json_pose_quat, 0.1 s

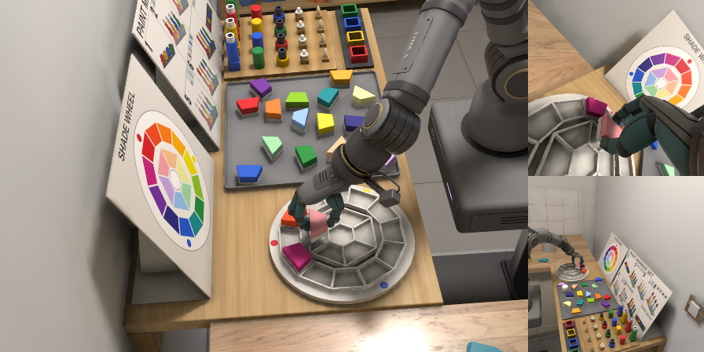R 434 260 63, 0 0 -100, 100 1 0, 23, tips 13 21 104, 17 57 105, 3 57 105. Base. Camera 468 880 865, 5 -67 -74, -100 2 -8
{"arm": {"position": [0.434, 0.260, 0.063], "rotation": [0.000, -0.705, -0.709, 0.000], "gripper": 0.023, "thumb": [0.013, 0.021, 0.104], "index": [0.017, 0.057, 0.105], "middle": [0.003, 0.057, 0.105]}, "base": [0.000, 0.000, 0.000]}

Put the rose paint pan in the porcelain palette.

{"arm": {"position": [0.434, 0.259, 0.062], "gripper": 0.009, "thumb": [0.015, 0.039, 0.099], "index": [0.017, 0.044, 0.101], "middle": [0.004, 0.050, 0.103]}}
